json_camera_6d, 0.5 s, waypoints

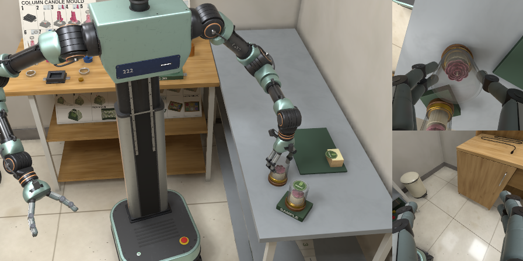R -473 297 1463, 58 80 -15, -72 43 -54, 126, tips 0 -75 146, 12 74 147, -12 74 147. L 334 135 1737, -1 76 65, 85 -34 41, 61, tips 0 39 145, 12 -38 146, -12 -39 146. Base. Camera 2140, 1 -76 -65
{"right": {"position": [-0.473, 0.297, 1.463], "rotation": [0.369, -0.426, -0.826, -0.723, 0.426, -0.543], "gripper": 0.126, "thumb": [0.000, -0.075, 0.146], "index": [0.012, 0.074, 0.147], "middle": [-0.012, 0.074, 0.147]}, "left": {"position": [0.334, 0.135, 1.737], "rotation": [-0.532, -0.554, 0.641, 0.847, -0.338, 0.411], "gripper": 0.061, "thumb": [0.000, 0.039, 0.145], "index": [0.012, -0.038, 0.146], "middle": [-0.012, -0.039, 0.146]}, "base": [0.000, 0.000, 0.000]}

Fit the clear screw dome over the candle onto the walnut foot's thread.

{"right": {"position": [-0.472, 0.297, 1.462], "rotation": [0.370, -0.425, -0.826, -0.723, 0.426, -0.544], "gripper": 0.126, "thumb": [0.000, -0.075, 0.146], "index": [0.012, 0.074, 0.147], "middle": [-0.012, 0.074, 0.147]}, "left": {"position": [0.336, 0.138, 1.740], "rotation": [0.486, -0.566, 0.666, 0.874, 0.324, -0.362], "gripper": 0.046, "thumb": [0.000, 0.016, 0.140], "index": [0.012, -0.019, 0.143], "middle": [-0.012, -0.020, 0.143]}, "base": [0.000, 0.000, 0.000]}
